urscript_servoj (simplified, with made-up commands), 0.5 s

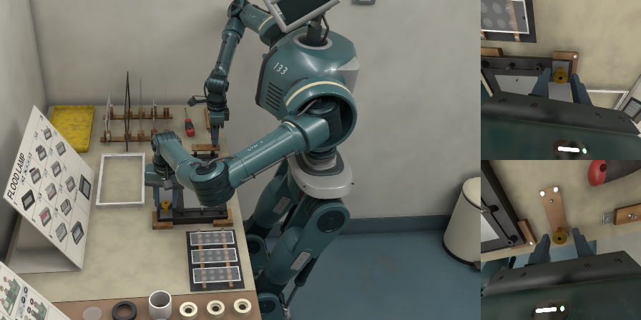R joints 76 75 -124 133 50 -60 71, 243 -291 45, 1 0 -100, -1 -100 0, 44. L joints 74 29 -99 99 -108 76 154, 420 90 77, 1 0 -100, 99 -17 1, 40. Torso joints 451. Base. Camera 428 1299 1124, -14 -79 -59, -99 13 7
right: servoj([1.3270, 1.3152, -2.1640, 2.3295, 0.8718, -1.0534, 1.2355])
right: rq_move(153)
left: servoj([1.2859, 0.5055, -1.7291, 1.7342, -1.8836, 1.3278, 2.6866])
left: rq_move(163)
set_torso([0.451])
set_base([0.000, 0.000, 0.0000])

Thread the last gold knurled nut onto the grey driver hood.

right: servoj([1.3225, 1.3126, -2.1647, 2.3248, 0.8674, -1.0488, 1.2370])
right: rq_move(221)
left: servoj([1.2842, 0.5051, -1.7300, 1.7321, -1.8850, 1.3254, 2.6850])
left: rq_move(222)
set_base([0.000, 0.000, -0.0002])
